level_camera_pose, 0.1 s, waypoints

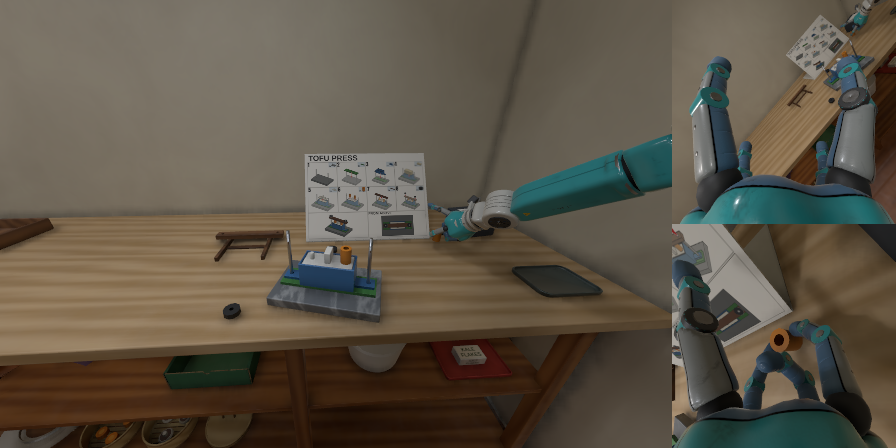R 321 315 630, -25 64 73, 22 77 -60, 62, tips 0 -93 112, 17 0 125, 0 -17 79, -16 0 125. L -411 -28 -30, 38 7 92, 93 -5 -38, 126, tips 0 73 123, 73 0 123, 0 -73 123, -73 0 123. Base. Head -31 24. Camera 361, 0 41 91, 100 0 0
R580579407475564573522577440062t500500500i500500500m500500500r500500500 L397493243538507592593495462126t500500500i500500500m500500500r500500500 B500500500 E500500

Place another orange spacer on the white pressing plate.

R580571407475564573522577440062i496500499m500500501r504500498 B501500501 E497500
